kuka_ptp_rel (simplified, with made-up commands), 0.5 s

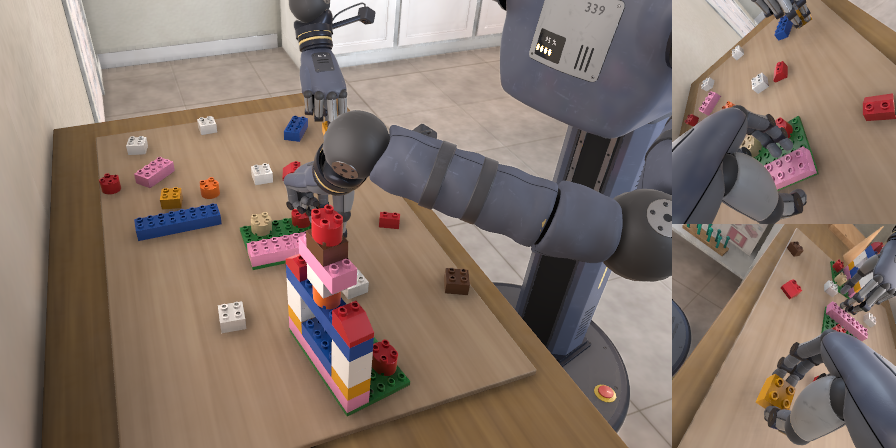R joints 107 95 -120 130 105 -51 -44, 345 -291 62, 0 0 -100, 36 93 0, 25, tips 15 25 124, 24 66 125, 5 65 125, -10 40 61, -21 39 55. L joints 67 15 -66 78 91 -75 -46, 523 -54 65, -1 -2 -100, 18 98 -2, 43, tips 15 -18 124, 24 -76 125, 6 -76 125, -10 -41 65, -22 -40 58. Torso joints 624. Base. Camera 902 474 576, -47 -63 -62, -81 59 1

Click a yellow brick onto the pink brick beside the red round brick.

R: PTP_REL {A1 0.25, A2 -24.51, A3 -0.90, A4 -6.51, A5 -1.67, A6 10.36, A7 15.69}
R: GRIP(10.6)
R: SET_middle({middle_x 0.0, middle_y 0.1, middle_z -1.0})
R: SET_ring({ring_x 0.1, ring_y 0.8, ring_z -3.1})
R: SET_little({little_x -0.9, little_y 1.1, little_z -2.8})
L: PTP_REL {A1 -2.73, A2 12.67, A3 0.72, A4 20.09, A5 -9.86, A6 5.30, A7 26.61}
L: GRIP(43.7)
L: SET_ring({ring_x 0.0, ring_y 1.2, ring_z 0.8})
L: SET_little({little_x 0.5, little_y 1.4, little_z 2.4})
